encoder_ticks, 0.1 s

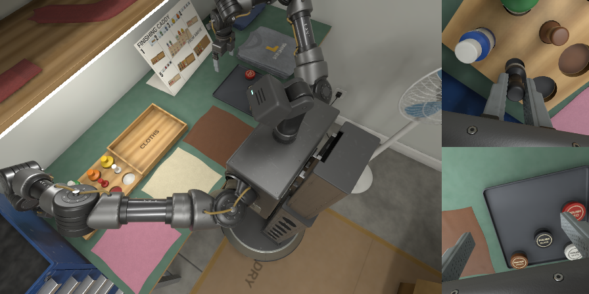R joints -47 146 63 107 -79 33 152, 506 -272 192, 0 0 -100, 10 -100 0, 110. L joints 118 44 -144 50 -75 37 -145, 577 607 84, 0 -1 -100, -84 -55 0, 20. Torso joints 589. Base. Camera -25 369 958, 31 -33 -89, -78 -62 -4
1512,3711,2767,3260,1146,2418,3778,110,3386,2545,407,2616,1192,2470,397,20,589,0,0,2048

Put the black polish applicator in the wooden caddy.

1511,3711,2767,3260,1147,2418,3777,110,3375,2539,405,2608,1196,2472,398,15,589,0,0,2048
